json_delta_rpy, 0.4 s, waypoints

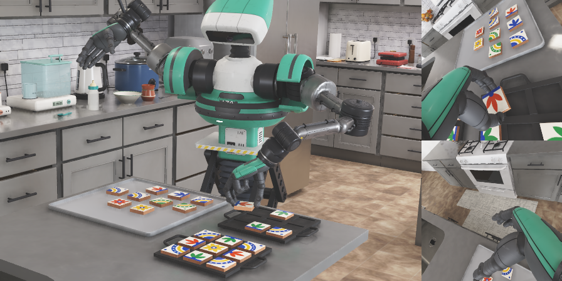R 415 -318 420, 77 23 -59, 4 -95 -31, 96, tips 15 -12 123, 21 106 124, 4 106 125, -13 107 122, -28 104 102. L 517 220 63, 0 -1 -100, -14 99 -1, 46, tips 15 -16 124, 24 -77 126, 7 -77 125, -10 -43 56, -22 -42 50. Base. Camera 2230 836 632, -90 -38 -21, -39 92 3

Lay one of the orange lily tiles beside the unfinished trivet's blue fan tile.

{"right": {"position": {"x": 0.1, "y": -0.3, "z": -0.1}}, "left": {"position": {"x": -2.1, "y": 109.9, "z": -8.8}, "rotation": {"roll": 0.1, "pitch": 0.1, "yaw": -16.1}, "grip": 0.32, "thumb": {"thumb_x": 0.9, "thumb_y": -12.1, "thumb_z": -1.8}, "index": {"index_x": -0.5, "index_y": 5.8, "index_z": -0.6}, "middle": {"middle_x": -0.2, "middle_y": 5.7, "middle_z": -1.4}, "ring": {"ring_x": -0.2, "ring_y": -0.2, "ring_z": -0.2}, "little": {"little_x": 0.5, "little_y": 0.0, "little_z": -0.1}}, "base": {"forward": 0.0, "left": -0.2, "turn_left": 0.0}}
